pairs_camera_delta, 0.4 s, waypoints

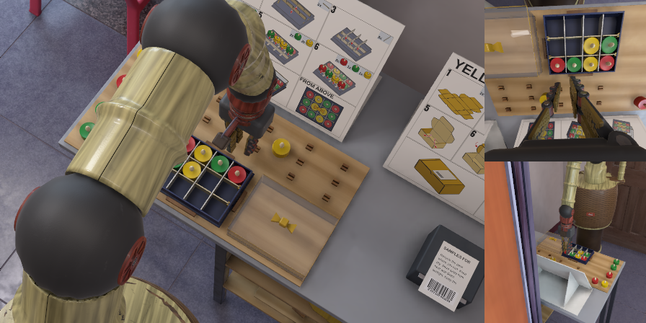R 0 -35 1372, -5 37 93, -85 -51 15, 20. Camera 1347, 5 -37 -93

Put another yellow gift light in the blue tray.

position x=+86 y=-20 z=+18 rotation rx=+0.2 ry=+0.5 rz=-0.1 grip=-1
